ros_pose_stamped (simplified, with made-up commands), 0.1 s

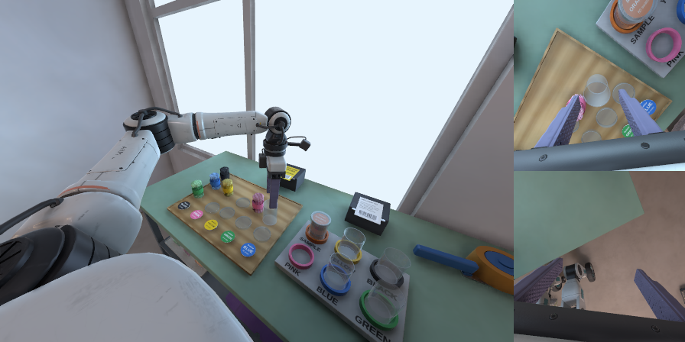R 330 -399 273, 0 0 -100, -42 -91 0, 128. L 477 365 126, -1 0 -100, -64 -77 0, 68. Base. Camera 131 66 503, 58 63 -52, 73 -68 0
right_pose: {position: {x: 0.3298, y: -0.3995, z: 0.2732}, orientation: {x: 0.977, y: -0.215, z: 0.000, w: 0.002}}
right_gripper: {position: 0.1280}
left_pose: {position: {x: 0.4766, y: 0.3646, z: 0.1259}, orientation: {x: 0.941, y: -0.340, z: -0.005, w: 0.000}}
left_gripper: {position: 0.0685}
base: {forward: 0.0000, left: 0.0000, turn_left: 0.000}

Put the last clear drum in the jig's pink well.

right_pose: {position: {x: 0.3295, y: -0.3998, z: 0.2731}, orientation: {x: 0.977, y: -0.215, z: 0.000, w: 0.002}}
left_pose: {position: {x: 0.4778, y: 0.3688, z: 0.1249}, orientation: {x: 0.940, y: -0.340, z: -0.004, w: -0.003}}
